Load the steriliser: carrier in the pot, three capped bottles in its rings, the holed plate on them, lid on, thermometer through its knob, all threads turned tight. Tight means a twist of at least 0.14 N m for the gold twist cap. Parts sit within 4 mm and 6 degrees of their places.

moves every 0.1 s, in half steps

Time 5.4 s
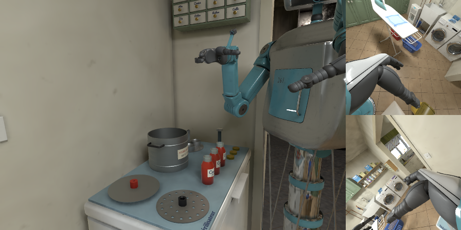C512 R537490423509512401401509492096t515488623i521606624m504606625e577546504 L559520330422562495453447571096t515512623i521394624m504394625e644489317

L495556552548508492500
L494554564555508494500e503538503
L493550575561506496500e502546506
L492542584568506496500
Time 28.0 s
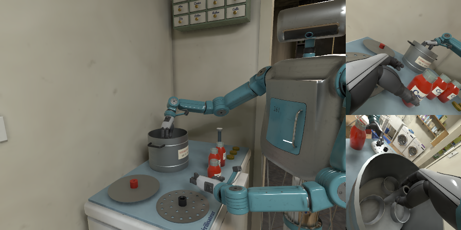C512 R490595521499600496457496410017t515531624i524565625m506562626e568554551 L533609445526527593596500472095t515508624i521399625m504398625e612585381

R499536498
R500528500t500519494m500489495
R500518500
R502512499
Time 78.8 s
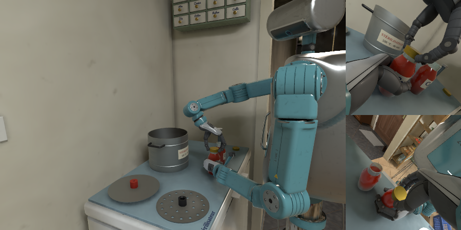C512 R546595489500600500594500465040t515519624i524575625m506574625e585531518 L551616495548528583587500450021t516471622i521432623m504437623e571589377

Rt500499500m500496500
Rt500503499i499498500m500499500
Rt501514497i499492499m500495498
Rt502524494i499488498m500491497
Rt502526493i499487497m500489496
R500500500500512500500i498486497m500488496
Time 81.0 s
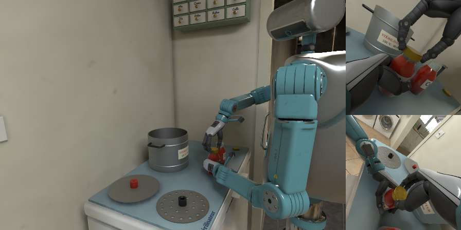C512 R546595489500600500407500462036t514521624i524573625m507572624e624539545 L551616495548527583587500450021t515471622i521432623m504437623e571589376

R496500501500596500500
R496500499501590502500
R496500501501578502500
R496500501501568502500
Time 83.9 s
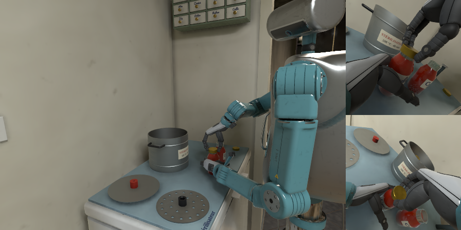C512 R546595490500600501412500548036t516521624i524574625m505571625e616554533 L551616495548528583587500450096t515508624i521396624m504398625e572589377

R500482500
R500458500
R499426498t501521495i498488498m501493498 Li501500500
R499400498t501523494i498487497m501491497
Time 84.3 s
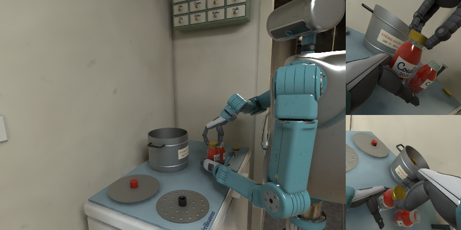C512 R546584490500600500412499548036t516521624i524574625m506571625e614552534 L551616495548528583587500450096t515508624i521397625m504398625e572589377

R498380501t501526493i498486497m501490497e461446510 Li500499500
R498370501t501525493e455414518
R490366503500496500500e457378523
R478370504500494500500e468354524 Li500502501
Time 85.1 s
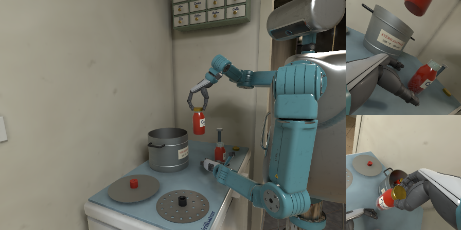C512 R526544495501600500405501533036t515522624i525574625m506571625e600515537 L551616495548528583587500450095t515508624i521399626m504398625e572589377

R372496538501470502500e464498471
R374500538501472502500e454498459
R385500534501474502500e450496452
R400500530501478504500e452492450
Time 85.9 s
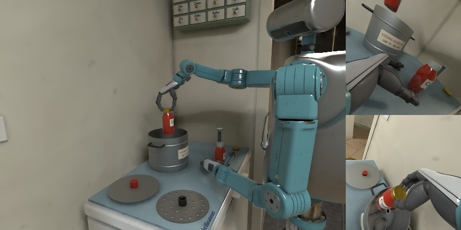C512 R491546505500600500400500506036t515522624i525574625m506571625e584514521 L551616495548528583587500450095t515508624i521399626m504398625e572589377

R495510504
R500504500
R502502499
hold
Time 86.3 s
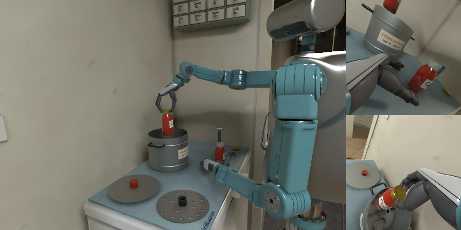C512 R491547505500600500400500506036t515522624i525574625m506571625e584515521 L551616495548528583587500450095t515508624i521399626m504398625e572589377

R500498500
hold
hold
hold
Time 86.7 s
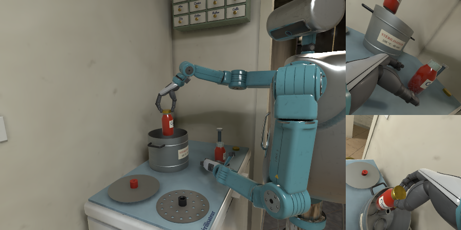C512 R491547505500600500400500506036t515522624i525574625m506571625e584515521 L551616495548528583587500450095t515508624i521399626m504398625e572589377

R500500500
R501516502
R501538504
R502562506
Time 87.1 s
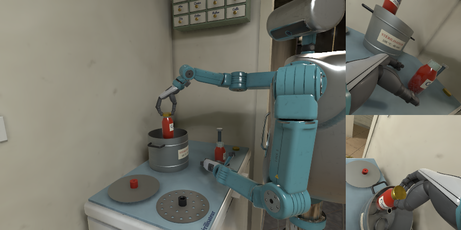C512 R491553506500600500400500506036t515522624i525574625m506571625e584517521 L551616495548528583587500450095t515508624i521399626m504398625e572589377

R502578508
R502590506
R501592502
R500588500e505540494
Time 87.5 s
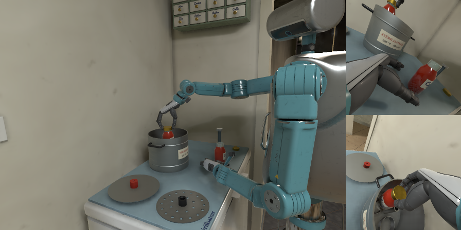C512 R491572507500600500400500506036t515522624i525574625m506571625e586527522 L551616495548528583587500450095t515508624i521399626m504398625e572589377

R501580498500498500500e504534493
R500562500e502528491
R500548500e502524491
R500536500e500518494
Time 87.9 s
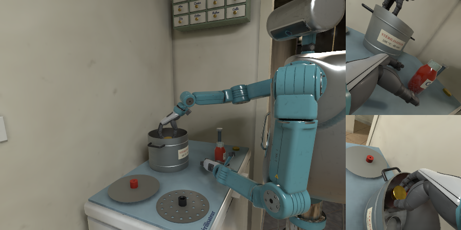C512 R491585507500600500400500506036t515522624i525574625m506571625e586534520 L551616495548528583587500450095t515508624i521399626m504398625e572589377

R502532499e500514494
R502530499e500514494
R500528500e500512494
R500520500t503525493i497485497
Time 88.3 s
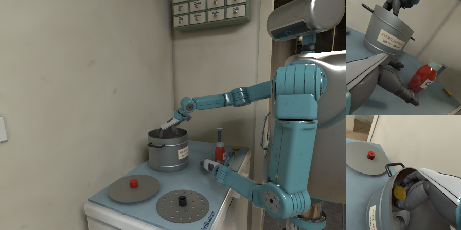C512 R491592507500600500400500506036t515522624i525574625m506571625e587537518 L551616495548528583587500450095t515508624i521399626m504398625e572589377

R499510498
R502504499
R502502499
R500502500
hold
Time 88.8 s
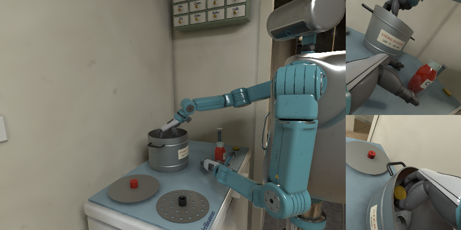C512 R491593506500600500400500506036t516522624i524574625m506571625e587538518 L551616495548528583587500450095t515508624i521399626m504398625e572589377

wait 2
R500504500t501513498i499493499m500495499
Rt501500500i500499500m500499500
Rt500499500i500501500m500501500
Rt500499500i500502500m500502500
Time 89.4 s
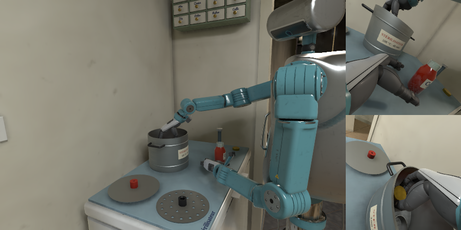C512 R491593507500600500400500506039t516519625i524575626m506572625e587538518 L551616495548528583587500450095t515508624i521399626m504398625e572589377

Rt500499500i500503500m500503500
Rt500498500i500503500m500503500
Rt500492500i500507500m500508500
Rt500493500i500505500
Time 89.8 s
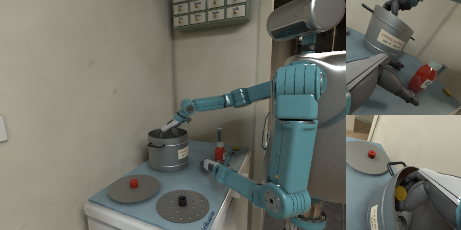C512 R491594506500600500400500506049t516515625i524580626m506578625e586538518 L551616495548528583587500450095t515508624i521399626m504398625e572589377

Rt500495500i500503500
Rt500499500
R500484500
R500460500
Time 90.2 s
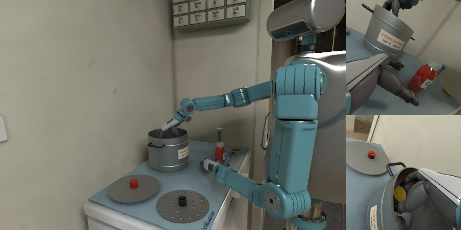C512 R491591506500600500400500506054t516512625i524582626m506581625e587537518 L551616495548528583587500450095t515508624i521399626m504398625e572589377

R501428502
R500398500
R517390509500492500500
R545404526500480500500e538458558
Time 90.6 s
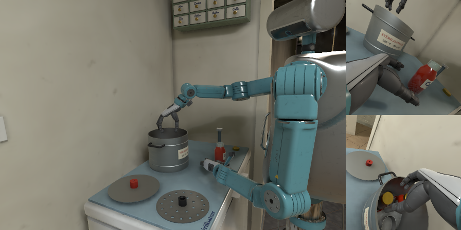C512 R493571508499600500400499502054t516512625i524582626m506581625e587530523 L551616495548528583587500450095t515508624i521399626m504398625e572589377

R576438546500466500500
R601476558499454498500
R613504564499446498500 L503494510500502500500
R616512566499444498500 L506482527500508500500
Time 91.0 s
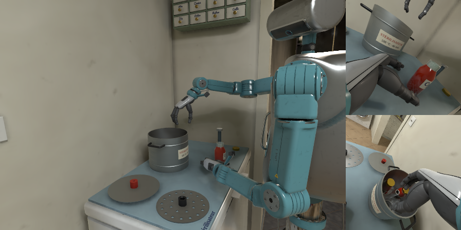C512 R514566520499600501405500469054t516512625i524582626m506581625e604529538 L552615497549528583586500449095t515508624i521399626m504398625e572589377

R616512566499446498500 L513476542500510500500
R616512566498446499500 L518482545498508501500
R616512566498446499500 L521494544501506502500
R616512566499446498500 L524504539
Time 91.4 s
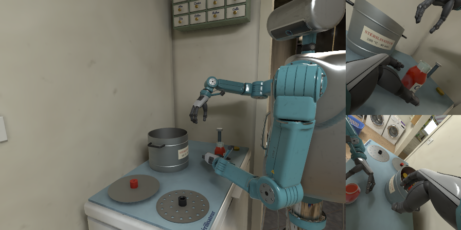C512 R538568533499600500423499436054t516512625i524582626m506581625e623531547 L556612506553528580583501444095t515508624i521399626m504398625e572589386

R616512566499446498500e566494520 L524510537500500500500e495498531
R616512566499446498500 L525512536e492496529
R616512568499446498500 L523512535e486496529
R616514568499444498500 L522512533e486494529
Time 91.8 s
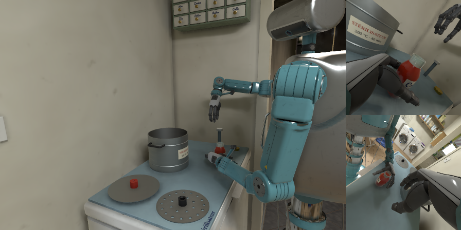C512 R562570547499600500454500411054t516512625i524582626m506581625e636530550 L561615513553528580583500444095t515508624i521399626m504398625e570588392

R616516566499444498500 L518510526e488494524
R614520566499446498500 L512506519
R610536561499450498500 L507504510
R601558558499454498500 L504502505
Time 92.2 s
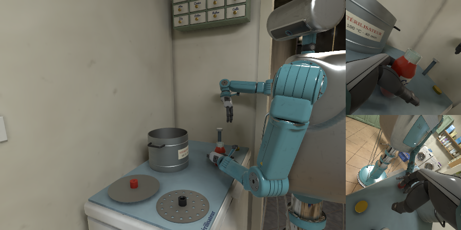C512 R585576560499600500489499401054t516512625i524582626m506581625e644529551 L563616517553528580583500444095t515508624i521399626m504398625e568587396

R583584548499460498500 L501502504
R563608536501470498500 L501502502
R540620522501482498500
R520620511501492498500
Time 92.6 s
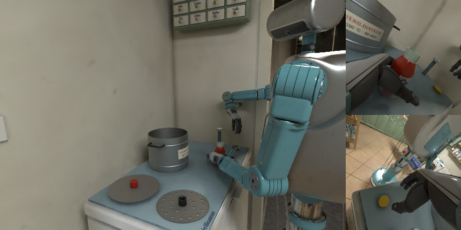C512 R596598566500600499508499400054t516512625i524582626m506581625e645535549 L563616517553528580583500444095t515508624i521399626m504398625e568587397

R507604502
R502578499
R500548500
R501528502
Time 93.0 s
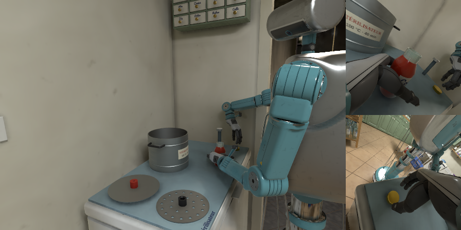C512 R597612566500600499508499400054t516512625i524582626m506581625e639542546 L563616517553528580583500444095t515508624i521399626m504398625e568587397

R500516500
R500508500
hold
hold
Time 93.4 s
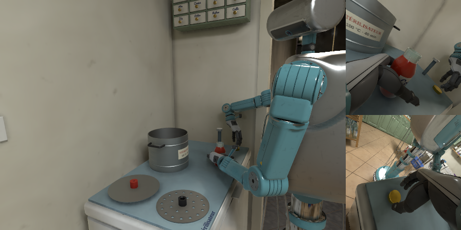C512 R597614566500600500508500400054t516512625i524582626m506581625e638543546 L563616517553528580583500444095t515508624i521399626m504398625e568587397

R499522496501498502500e498502499 L499500498t500497500i500499500m500503500
R498542492502498501500e492510494 Lt500495500i500502500m500505500e493500496
R498548492502500501500 L499500498m500505500
R499540498 Lt500496500i500503500m500505500
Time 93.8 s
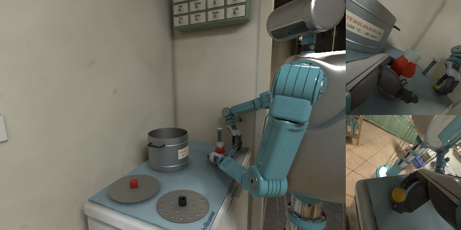C512 R596622565499600501509501400054t516512625i524582626m506581625e637545545 L563616517553528580583500444087t515503624i521401626m504403625e568587396

R500524500 Lt500495500i500503499m500505500
Lt500495500i500503499m500505500
Lt500495500i500503500m500505500
L498500501t500495500i500505500m500505500
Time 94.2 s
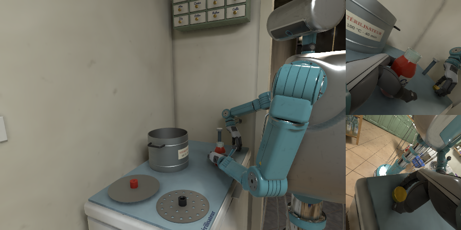C512 R596623565499600500509501400054t516512625i524581625m506581625e635546544 L563616517553528580583500444076t515498624i521405625m504409625e567587396

Lt500495500i500506500m500505500
Lt500495500m500505500
Lt500496500i500505500m500505500
Rt500505500i500495500m500495500 Lt500496500i500506500m500505500
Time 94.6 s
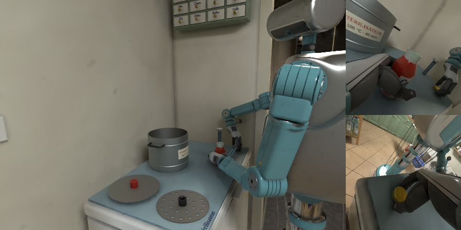C512 R596623565499600500509500400054t516512625i524581625m506581625e635546544 L563616517553528580583500444064t515492624i521412625m504415625e567587396

Lt500496500i500506500m500505500
Rt499505500 Lt500496500i500505500m500505500
Rt499505500i500495500m500495500 Lt500496500i500505500m500505500
Lt500496500i500505500m500505500
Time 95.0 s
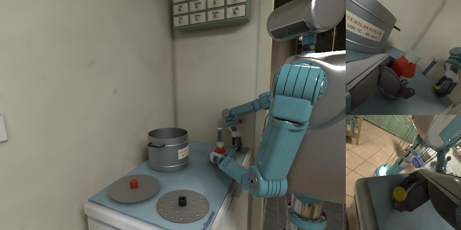C512 R596623565499600500509500400045t515517625i524580626m506574625e635547544 L563616517553528580583500444053t515488624i521419625m504421625e567587396

Rt500505500m500496500 Lt500496500i500505500m500505500
Ri499495500m500495501 Lt500496500i500505500m500505500
Rt500501500m500501500 Lt500496500i500505500m500505500
Ri499494500m500501500 Lt500496500i500505500m500505500
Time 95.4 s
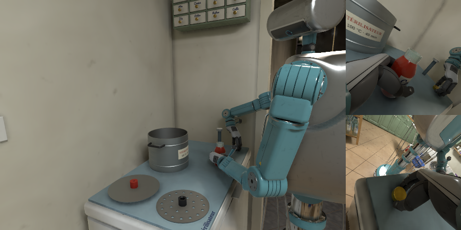C512 R596623565499600500509501400042t515518625i524578626m506573626e635546544 L563616517553528580583500444043t515483624i521425625m504427625e567587396

Ri500494500 Lt500496500i500505500m500505500
Lt500496500i500505500m500505500
Lt500496500i500505500m500505500
Ri500493500 Lt500495500i500499500m500505500
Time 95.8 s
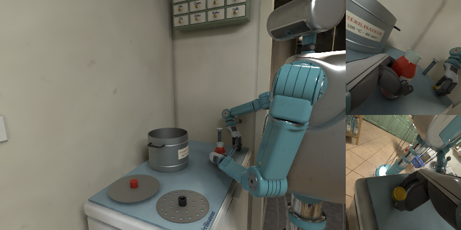C512 R596623565499600500509500400042t515518625i524577626m506574626e635546544 L563616517553528580583500444034t515480625i521429625m505433625e567587396

Lt500501500m500502500
Ri500492499 Lt501490498i500507499m500502499
Ri500490499 Lt502479494i500516496m500505497
Lt503470490i499520494m500509496
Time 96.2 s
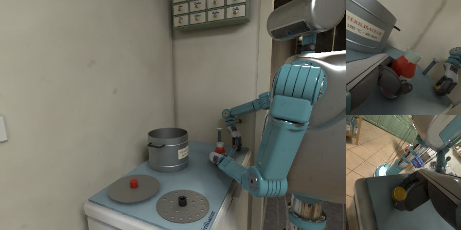C512 R596623565499600500509500400041t515518625i525574626m506574626e635547544 L563616517553528580583500444026t516474623i521433624m505434625e567587396

Lt502474492i499517495m500509496
Rt500502499i499496499 Lm500510496
Rt501511498i498492498m500495499
Rt501521495i498487497m500490497 Lm500509497
